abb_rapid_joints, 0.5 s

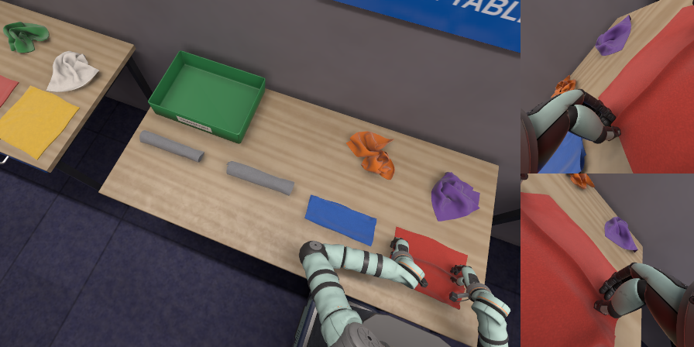R joints 11 17 -25 126 32 -109 67, 406 -144 13, 0 0 -100, 100 0 0, 11, tips 13 26 104, 18 51 105, 4 49 105. L joints 45 37 -63 121 49 -112 116, 411 78 13, 0 0 -100, -100 0 0, 11, tips 13 -26 105, 18 -49 106, 3 -50 105. Torso joints 244. Base. Camera 128 501 1122, 32 13 -94, 38 -92 0
T_ROB_R: MoveAbsJ [11.0,16.7,-25.3,125.8,32.2,-109.0,67.5], vmax, fine, tool0;
T_ROB_R: g_MoveTo 11.0;
T_ROB_R: Set_thumb [12.7,26.5,104.4];
T_ROB_R: Set_index [18.0,51.0,105.0];
T_ROB_R: Set_middle [3.7,49.2,105.2];
T_ROB_L: MoveAbsJ [44.8,36.9,-63.5,121.2,49.5,-112.0,116.3], vmax, fine, tool0;
T_ROB_L: g_MoveTo 10.8;
T_ROB_L: Set_thumb [12.9,-26.5,105.0];
T_ROB_L: Set_index [17.6,-49.4,106.0];
T_ROB_L: Set_middle [3.2,-50.4,105.0];
Set_torso [244.1];
Set_base [0.0,0.0,0.0];

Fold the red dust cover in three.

T_ROB_R: MoveAbsJ [10.7,16.9,-25.5,125.8,31.9,-108.6,67.5], vmax, fine, tool0;
T_ROB_R: g_MoveTo 0.0;
T_ROB_R: Set_thumb [12.7,33.3,104.5];
T_ROB_R: Set_index [18.0,43.4,105.1];
T_ROB_R: Set_middle [3.7,40.0,105.3];
T_ROB_L: MoveAbsJ [44.4,36.8,-63.8,121.4,48.9,-112.1,116.5], vmax, fine, tool0;
T_ROB_L: g_MoveTo 0.0;
T_ROB_L: Set_thumb [12.7,-33.8,103.8];
T_ROB_L: Set_index [17.8,-39.0,104.7];
T_ROB_L: Set_middle [3.1,-40.9,105.2];
Set_base [0.1,-0.2,0.0];
